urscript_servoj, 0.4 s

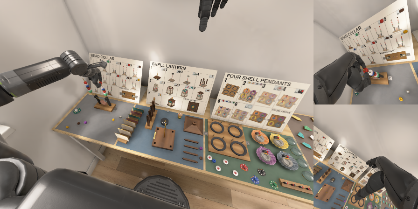R joints 128 14 -78 83 -91 102 -112, 437 0 579, 0 0 -100, 100 0 0, 96, tips 15 -12 123, 21 106 124, 4 106 125, -13 107 122, -28 104 102. L joints 85 77 -89 99 59 -62 55, 493 474 222, -1 0 -100, -91 -41 1, 5, tips 18 -33 106, 18 -60 108, 6 -44 67, -10 -41 60, -21 -40 54. Torso joints 349. Base. Head 15 49. Camera 71 23 657, 63 17 -76, 25 -97 0
servoj([2.2341, 0.2518, -1.3695, 1.4439, -1.5869, 1.7750, -1.9512]) # right
rq_move(0) # right
set_thumb([0.015, -0.012, 0.123]) # right
set_index([0.021, 0.106, 0.124]) # right
set_middle([0.004, 0.106, 0.125]) # right
set_ring([-0.013, 0.107, 0.122]) # right
set_little([-0.028, 0.104, 0.102]) # right
servoj([1.4880, 1.3461, -1.5578, 1.7326, 1.0250, -1.0850, 0.9603]) # left
rq_move(243) # left
set_thumb([0.018, -0.033, 0.106]) # left
set_index([0.018, -0.060, 0.108]) # left
set_middle([0.006, -0.044, 0.067]) # left
set_ring([-0.010, -0.041, 0.060]) # left
set_little([-0.021, -0.040, 0.054]) # left
set_torso([0.349])
set_base([0.000, 0.000, 0.0000])
set_head([0.2576, 0.8564])

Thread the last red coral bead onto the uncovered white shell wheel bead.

servoj([1.4653, 1.3424, -1.5648, 1.7285, 1.0077, -1.0614, 0.9765]) # left
rq_move(235) # left
set_thumb([0.018, -0.030, 0.107]) # left
set_index([0.018, -0.063, 0.107]) # left
set_ring([-0.010, -0.042, 0.059]) # left
set_base([0.000, 0.000, -0.0001])
set_head([0.2565, 0.8554])
